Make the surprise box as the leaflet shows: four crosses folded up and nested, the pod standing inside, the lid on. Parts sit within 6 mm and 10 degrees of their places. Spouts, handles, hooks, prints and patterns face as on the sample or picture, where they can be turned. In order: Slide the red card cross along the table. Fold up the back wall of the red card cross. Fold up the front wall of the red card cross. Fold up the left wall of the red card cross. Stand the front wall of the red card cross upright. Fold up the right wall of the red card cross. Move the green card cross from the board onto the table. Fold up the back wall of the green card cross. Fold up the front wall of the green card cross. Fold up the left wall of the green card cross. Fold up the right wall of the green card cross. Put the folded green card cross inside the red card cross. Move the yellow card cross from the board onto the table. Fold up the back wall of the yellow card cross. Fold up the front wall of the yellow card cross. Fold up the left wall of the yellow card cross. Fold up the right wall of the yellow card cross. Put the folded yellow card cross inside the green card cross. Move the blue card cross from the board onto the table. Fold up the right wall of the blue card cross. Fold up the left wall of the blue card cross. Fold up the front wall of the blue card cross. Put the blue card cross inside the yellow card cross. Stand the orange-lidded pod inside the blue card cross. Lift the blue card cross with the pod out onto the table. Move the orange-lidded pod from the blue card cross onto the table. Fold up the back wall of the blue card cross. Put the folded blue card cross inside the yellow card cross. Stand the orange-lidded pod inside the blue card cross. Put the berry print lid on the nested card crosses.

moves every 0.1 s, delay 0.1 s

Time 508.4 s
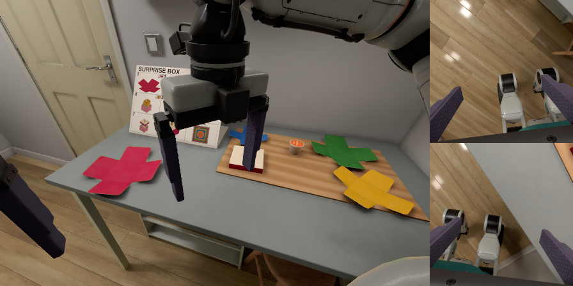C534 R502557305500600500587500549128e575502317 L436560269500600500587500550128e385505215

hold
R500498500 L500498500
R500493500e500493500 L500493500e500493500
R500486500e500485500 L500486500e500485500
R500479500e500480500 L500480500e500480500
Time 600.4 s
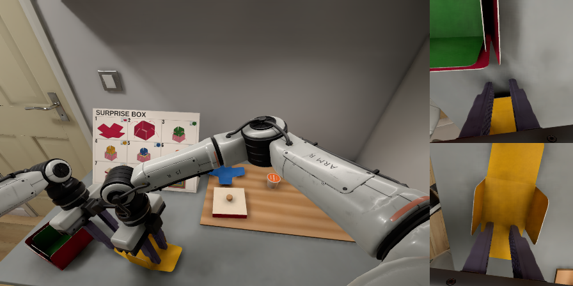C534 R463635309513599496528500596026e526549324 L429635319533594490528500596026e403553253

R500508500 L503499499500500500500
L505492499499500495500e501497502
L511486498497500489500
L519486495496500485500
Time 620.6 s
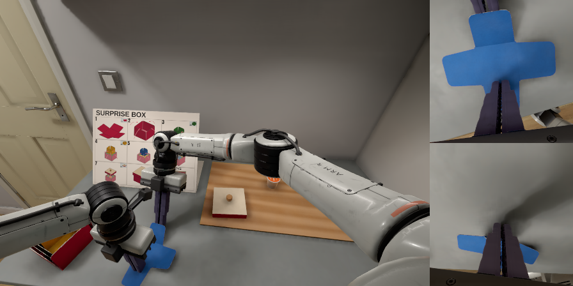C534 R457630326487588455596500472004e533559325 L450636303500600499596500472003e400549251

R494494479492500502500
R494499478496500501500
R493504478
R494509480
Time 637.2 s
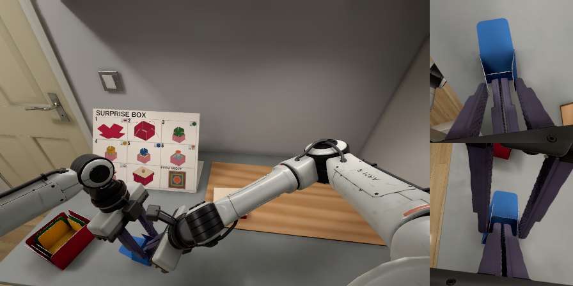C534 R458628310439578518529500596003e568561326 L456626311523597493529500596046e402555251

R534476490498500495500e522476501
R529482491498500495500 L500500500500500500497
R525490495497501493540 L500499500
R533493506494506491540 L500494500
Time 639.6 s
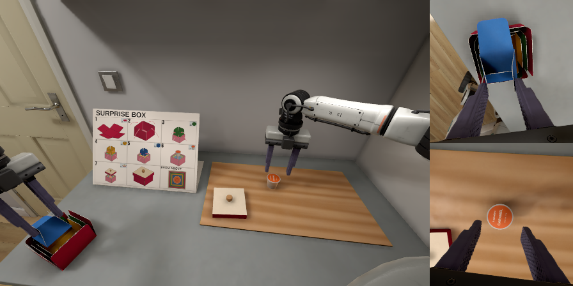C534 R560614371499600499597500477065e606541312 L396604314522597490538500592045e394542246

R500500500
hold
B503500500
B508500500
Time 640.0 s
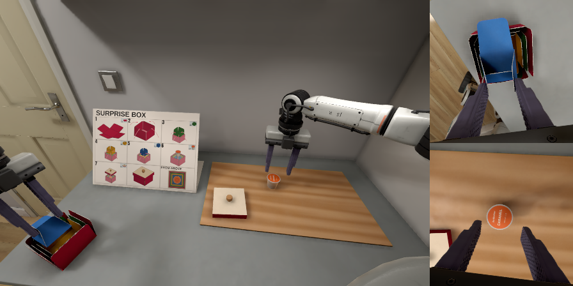C534 R560614371500600500597500478065e606541312 L396604314522597491538500592044e394542246

B508500500
hold
hold
L501499499501500500500
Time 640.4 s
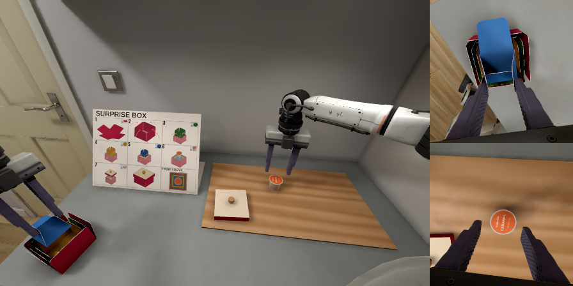C534 R560614371500600500597500478065e606541312 L396604314522597490538500592044e394542246

hold
hold
hold
hold
R501505500 L501504500
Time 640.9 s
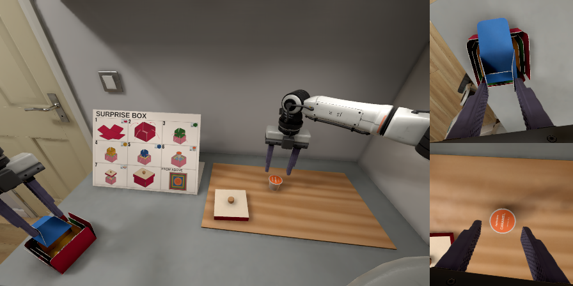C534 R560614371500600500597500478065e606541312 L396605314522597491538500592044e394542246

R501511501 L502510500
R502518501 L502519500
R501521501501499500500 L501525500
R501520501 L500529500
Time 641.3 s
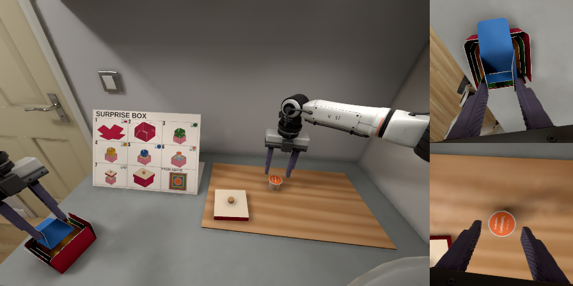C534 R560618371500600500597500478065e605542312 L397609314522597491538500592044e394545246

R500516500 L500529500
R500510500 L500526500
R500506500 L500520500
L500513500
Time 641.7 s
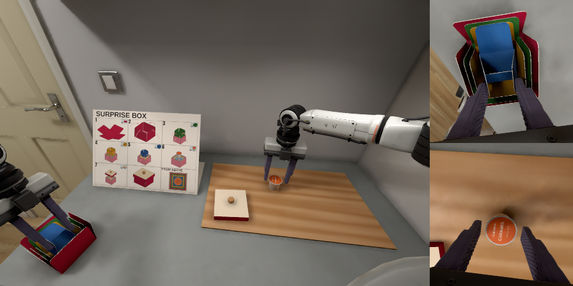C534 R560626371500600500598500478065e605544312 L397623314522597491538500592044e395552246

L500508500
hold
R500500500
R500500500500500500497 L500500500500500500510
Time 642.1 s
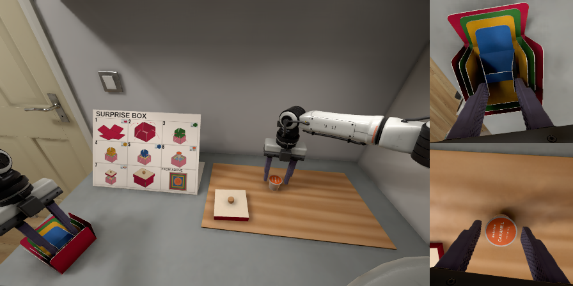C534 R560626371500600500598500478065e605544312 L397625314522597491538500592044e395553246

L500500500500500500504
hold
R500500500500500500496
hold
R500500500500500500497
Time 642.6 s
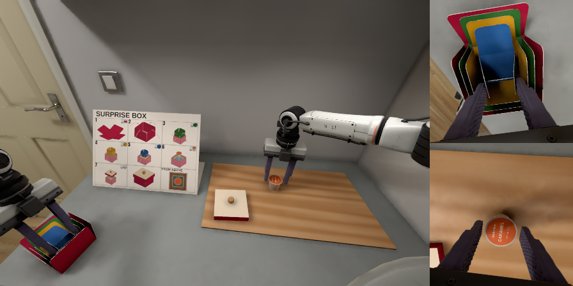C534 R560626371500600500598500478061e605544312 L397625314522597491538500592049e395553246

hold
R500500500500500500497
hold
R500500500500500500497
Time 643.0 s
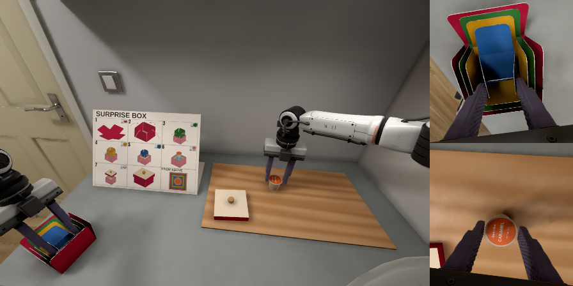C534 R560626371500600500598500478055e605544312 L397625314522597491538500592049e395553246

hold
R500500500500500500497
hold
hold
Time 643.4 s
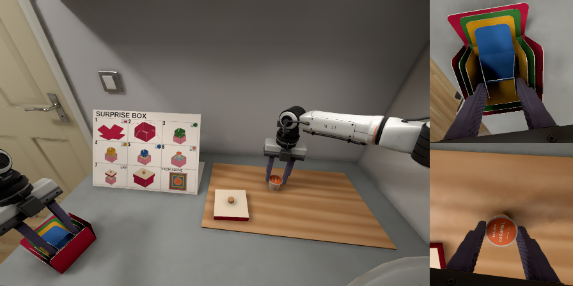C534 R560626371500600500598500478050e605544312 L397625314522597491538500592049e395553246

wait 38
L500500500500500500504
hold
hold
hold
hold
hold
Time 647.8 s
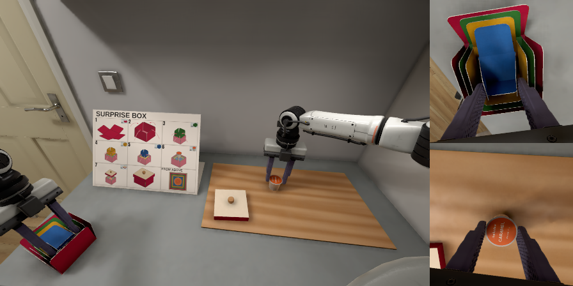C534 R560626371500600500598500478050e605544312 L397625314522597491538500592053e395553246

L500500500500500500505
hold
hold
hold
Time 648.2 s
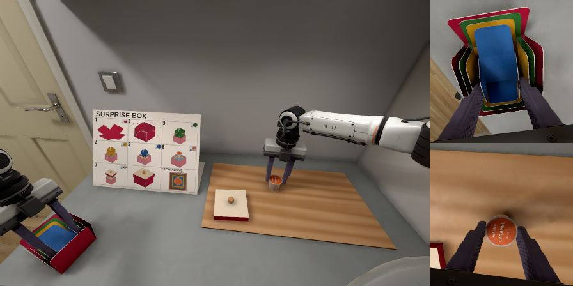C534 R560626371500600500598500478050e605544312 L397625314522597491538500592058e395553246

L498498500501500502500
L497494501502500505500
L495487502503500509500
L493481503505500513500e487483488
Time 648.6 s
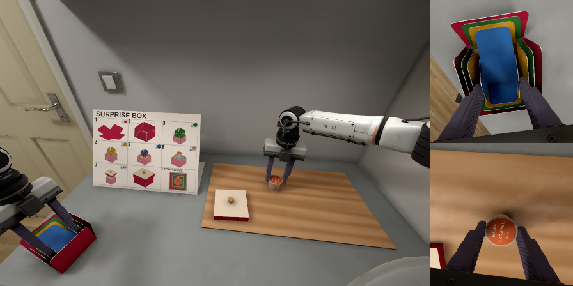C534 R560626371500600500598500478050e605544312 L396622314515599494538500592058e393551244

L493482502505500513500
L495487501504500509500
L497492501502500504468
L498495500
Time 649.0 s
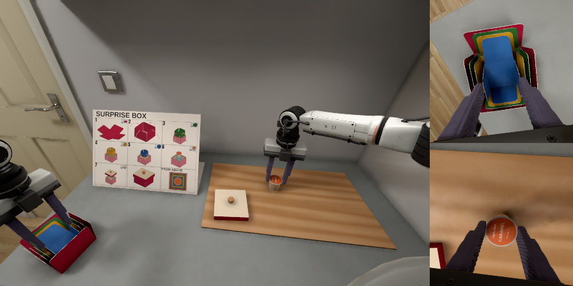C534 R560626371500600500598500478050e605544312 L393616315500600500538500592058e389546240

L500497500
L500499500500500500500
hold
hold
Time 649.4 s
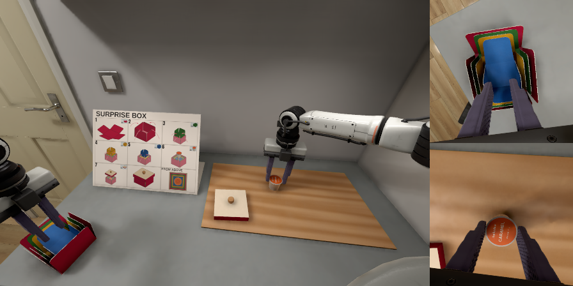C534 R560626371500600500598500478050e605544312 L393616315500600500538500592026e389545240

hold
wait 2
R500494500 L501501500
R500486500 L501503500
R500474500 L500504500
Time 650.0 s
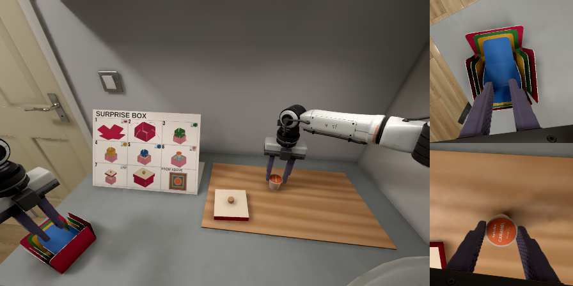C534 R560623371500600501598500478050e606543312 L394616315500600500538500592026e389546240

R497464499 L500505500
R485461496499496500500 L500509500
R471465492499492500500 L500514500
R458479489500489499500 L499518500
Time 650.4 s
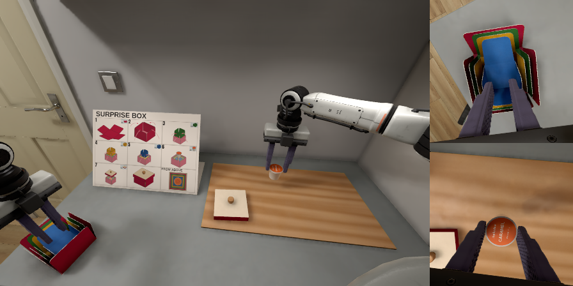C534 R556609370499600500598501482050e605541312 L393619315500600500538500592026e389547240

R450492487500488499500e477495516 L500518500
R447498486500487500500e475495516 L500512500
R447500485500486501500 L500507500500500501533
R447501485499487500500
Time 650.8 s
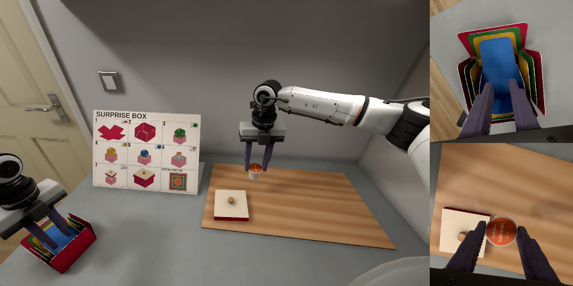C534 R534605364500600500600500502050e596539319 L393626315500600500538500592026e390550240

R447500486499487500500 L500499500500500500500
R447500486500487501500 L499492500
R448500486500487501500 L500483500
R448500486500486500500 L500472500
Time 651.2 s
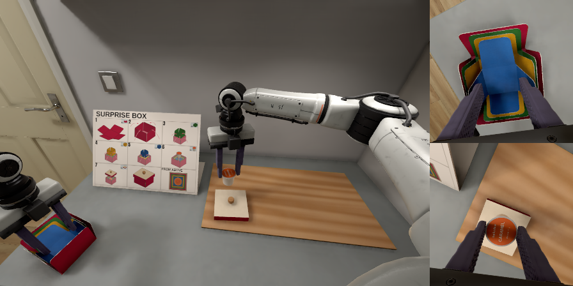C534 R507605357500600500597500524050e576539327 L393623315500600500538500592059e390549240

R447500486500486500500e456497508 L500466500
R447500486501487501500e457495505 L500472500
R447500486501487501500 L501483500
R447500485500487501500 L500492500
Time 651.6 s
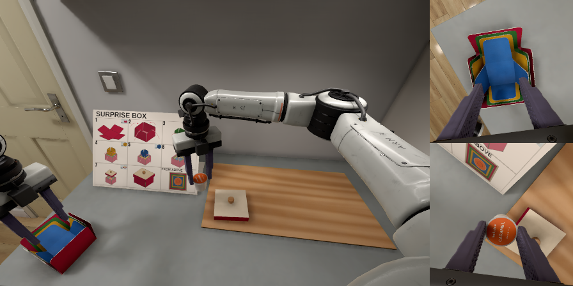C534 R484605351500600500590500544050e555538330 L393610315500600500538500592059e389544240

R447499486500487500500 L500497501
R449500486500487500500
R451500486500487501500
R458500489500489501500
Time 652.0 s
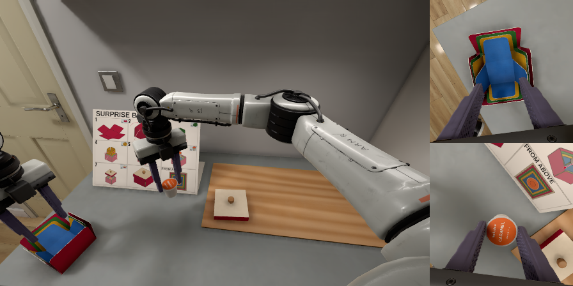C534 R461605344501600499579500561050e533538327 L394610315500600500538500592059e389543240

R466500491501492501500
R477500494501494501500
R487500497500496501500
R494500499
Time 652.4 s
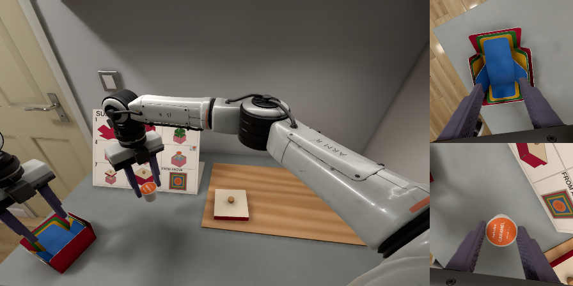C534 R450605342500600500573500569050e523538323 L393610315500600500538500592059e389543240

hold
hold
hold
B500500501
B502500509
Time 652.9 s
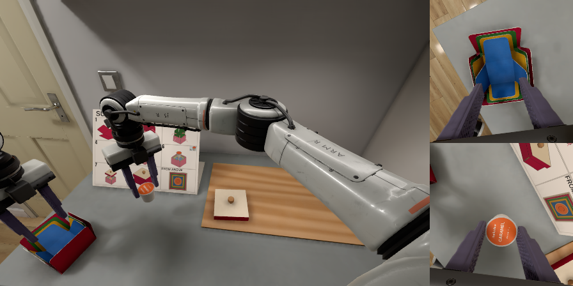C534 R449605342500600500572500569050e522538322 L393610315500600500538500592059e389543240

B505500523
L499501499e499496499 B508500538
R498500499 L498501499 B510501551
B512501561
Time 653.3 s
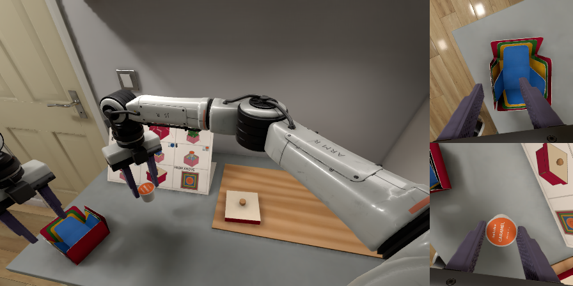C534 R449605341499600500572501569050e522538322 L393610315499600500538500592059e389542240

R499500499 L499500499 B514501567
B514501568
B513501565
B512500558
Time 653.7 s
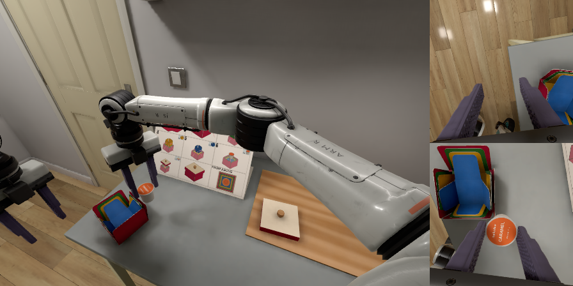C534 R449605341500600500572500569050e525538321 L393610315500600500538500592059e390542242

B510500547
L501500501 B507500533
B503500518
hold
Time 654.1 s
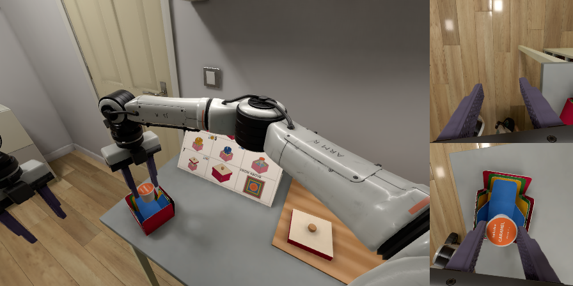C534 R449605341500600500572500569050e522538322 L393610315500600500538500592059e389542240

R502500501 L502499501
hold
hold
hold
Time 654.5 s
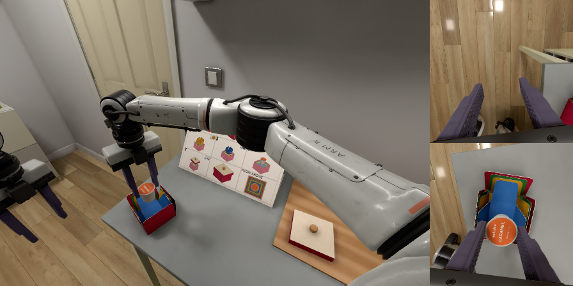C534 R449605342500600500572500569050e522538322 L393610315500600500538500592059e389542240

hold
hold
R500505500
R500511500
R501519501
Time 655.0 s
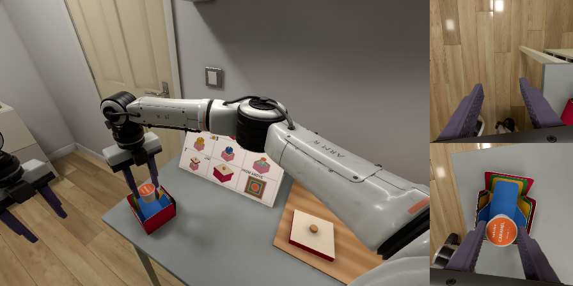C534 R449608342500600500572500569050e522540322 L393610315500600500538500592059e389542240

R501526502
R501530501
R500530500
R500526500
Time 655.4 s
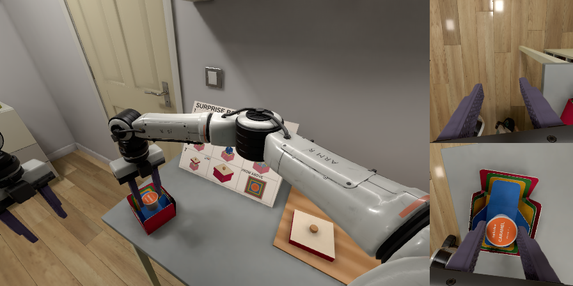C534 R450620342500600500572500569050e522546322 L393610315500600500538500592059e389542240

R500520500
R500513500
R500508500500500500506
R500504500
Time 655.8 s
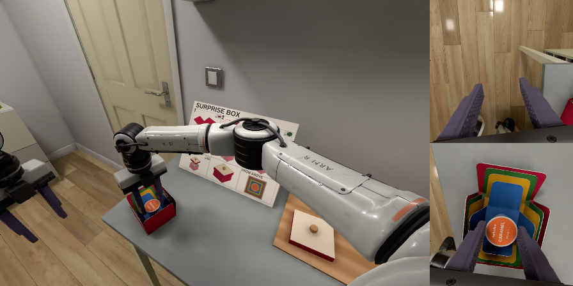C534 R450626342500600500572500569050e521549321 L393610315500600500538500592059e389542240

hold
hold
R500500500
hold
